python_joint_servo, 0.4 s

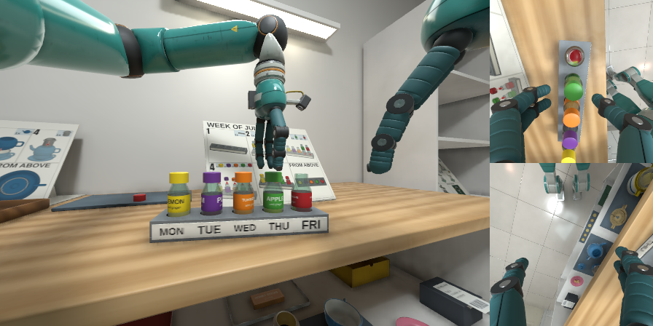R joints 127 42 -67 111 108 -96 10, 372 14 130, 0 0 -100, 0 100 0, 126, tips 0 -75 146, 12 74 147, -12 74 147. L joints -39 129 83 114 -66 88 -72, 416 256 128, 3 -1 -100, -60 -80 -1, 61, tips 0 40 146, 12 -39 147, -12 -39 146. Torso joints 388. Base. Head 46 0. Camera 159 64 125, 70 72 0, 72 -70 0
right.servo_j([2.208, 0.730, -1.167, 1.942, 1.892, -1.676, 0.169])
right.gripper.move(0.126)
right.move_thumb(0.000, -0.075, 0.146)
right.move_index(0.012, 0.074, 0.147)
right.move_middle(-0.012, 0.074, 0.147)
left.servo_j([-0.682, 2.247, 1.449, 1.985, -1.152, 1.538, -1.260])
left.gripper.move(0.061)
left.move_thumb(0.000, 0.040, 0.146)
left.move_index(0.012, -0.039, 0.147)
left.move_middle(-0.012, -0.039, 0.146)
torso.move(0.388)
base.move(0.000, 0.000, 0.000)
head.move(0.799, 0.000)

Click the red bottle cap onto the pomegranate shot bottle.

left.servo_j([-0.592, 2.052, 1.444, 1.982, -1.126, 1.697, -1.410])
left.gripper.move(0.062)
left.move_index(0.012, -0.040, 0.147)
